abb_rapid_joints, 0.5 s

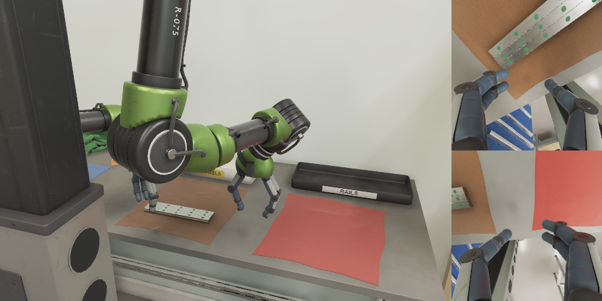R joints 28 -21 111 37 -107 69, 299 -266 101, 0 0 -100, -2 -100 0, 49, tips 0 -34 146, 12 33 147, -12 32 147. L joints -26 -11 95 38 -96 75, 309 36 58, 0 0 -100, -65 -76 0, 58, tips 0 38 145, 12 -37 146, -12 -37 146. Torso joints 835. Base. Camera -478 -460 566, 88 30 -37, 32 -95 0
T_ROB_R: MoveAbsJ [27.9,-20.7,110.8,36.6,-106.8,68.8], vmax, fine, tool0;
T_ROB_R: g_MoveTo 49.0;
T_ROB_R: Set_thumb [0.0,-33.5,145.8];
T_ROB_R: Set_index [11.5,32.8,146.8];
T_ROB_R: Set_middle [-11.5,32.3,146.9];
T_ROB_L: MoveAbsJ [-25.5,-10.7,95.3,38.5,-95.6,74.8], vmax, fine, tool0;
T_ROB_L: g_MoveTo 58.3;
T_ROB_L: Set_thumb [0.0,38.4,144.8];
T_ROB_L: Set_index [11.5,-37.0,146.3];
T_ROB_L: Set_middle [-11.5,-37.1,146.2];
Set_torso [834.6];
Set_base [0.0,0.0,0.0];

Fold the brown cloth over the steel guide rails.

T_ROB_R: g_MoveTo 49.5;
T_ROB_R: Set_thumb [0.0,-33.1,145.9];
T_ROB_R: Set_index [11.5,33.1,146.8];
T_ROB_R: Set_middle [-11.5,32.6,146.9];
T_ROB_L: MoveAbsJ [-22.4,-18.7,102.4,40.3,-83.7,87.8], vmax, fine, tool0;
T_ROB_L: g_MoveTo 58.9;
T_ROB_L: Set_thumb [0.0,38.0,144.9];
T_ROB_L: Set_index [11.5,-36.5,146.4];
T_ROB_L: Set_middle [-11.5,-36.9,146.3];
